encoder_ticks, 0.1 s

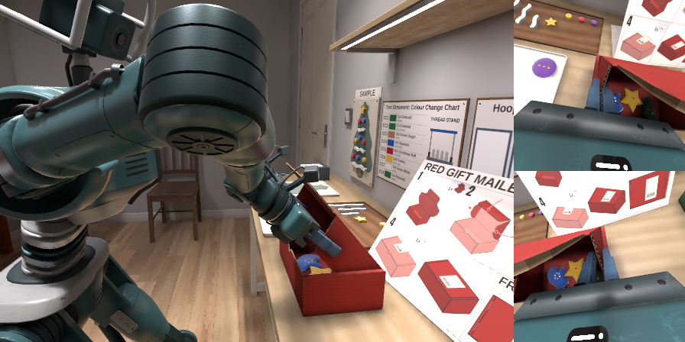R joints 111 41 -127 129 33 -68 108, 493 -158 139, 77 0 -64, 0 -100 0, 15. L joints 86 31 -98 120 33 -84 93, 499 64 138, 75 -4 -66, -6 -100 -1, 2. Torso joints 360. Base. Camera 290 -640 398, 13 97 -22, 99 -13 -1
3310,2512,603,3514,2425,1276,3278,15,3023,2397,937,3418,2418,1092,3101,2,360,0,0,2048

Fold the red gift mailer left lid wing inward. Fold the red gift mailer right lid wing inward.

3310,2509,604,3509,2430,1274,3274,26,3023,2401,937,3419,2419,1100,3096,0,360,0,0,2048
